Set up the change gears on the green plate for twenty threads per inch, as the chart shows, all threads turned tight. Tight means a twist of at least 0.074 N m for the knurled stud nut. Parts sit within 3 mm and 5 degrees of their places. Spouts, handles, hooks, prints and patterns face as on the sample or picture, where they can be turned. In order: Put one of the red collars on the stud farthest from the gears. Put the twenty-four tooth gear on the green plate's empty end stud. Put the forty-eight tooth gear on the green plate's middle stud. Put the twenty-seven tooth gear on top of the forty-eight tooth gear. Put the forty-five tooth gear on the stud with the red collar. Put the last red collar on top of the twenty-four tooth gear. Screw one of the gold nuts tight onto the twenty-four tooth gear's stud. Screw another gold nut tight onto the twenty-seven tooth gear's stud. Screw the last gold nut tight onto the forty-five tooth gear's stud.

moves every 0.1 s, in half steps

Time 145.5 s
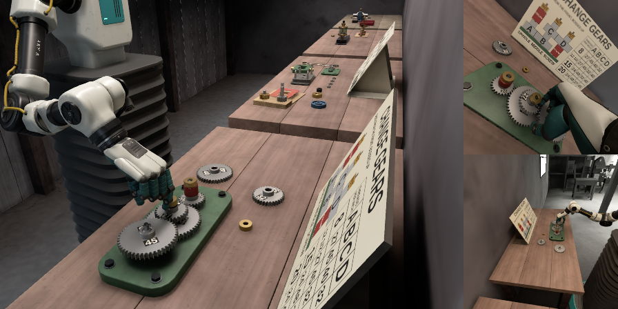C526 R456605403500600499595500469025t515520624i514576625m507544574r490540566l479539559e372576458

R493498541i501496500
R510498545i501496500
R524498544i501500500
R535500527i501504500m499500501
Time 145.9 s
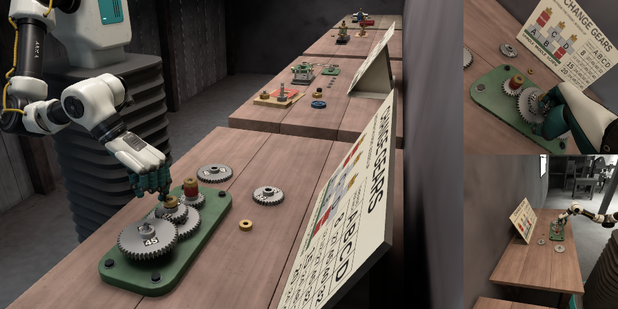C526 R455604410500600499595500469021t515520624i515568625m507544574r490540566l479539559e371579462

R539500508i500505501
R532500487i500504501
R521498475i499504501
R509496467
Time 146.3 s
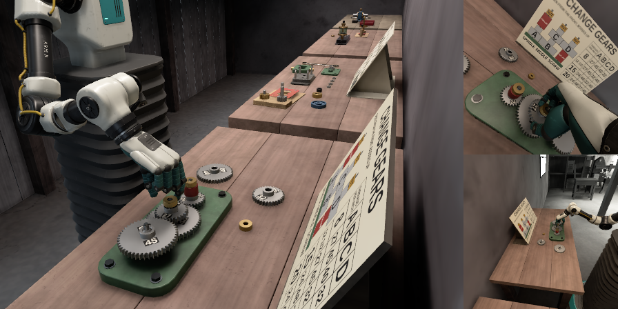C526 R462605409500600500595500469023t515520624i516573626m506544574r490540566l479539559e379579463

R499496467i498503500
R495498479
Ri499498499
Ri500497499
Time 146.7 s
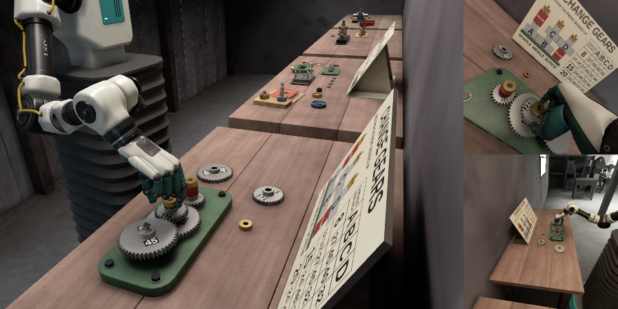C526 R462605405500600500595500469025t515520624i515577626m506544574r490540566l479539559e380577461

Ri500496499
Ri500495500
hold
Ri500494500
hold
Ri501494499
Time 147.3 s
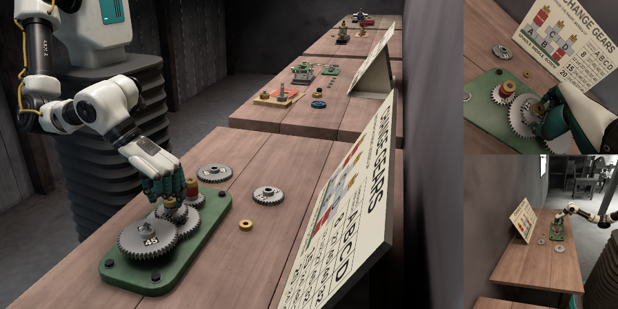C526 R462605405500600499595500469025t515520624i514576626m506544574r490540566l479539559e381578461

R491496498i501493499
R481496490
R472494486i500492499
R468496493i501491499
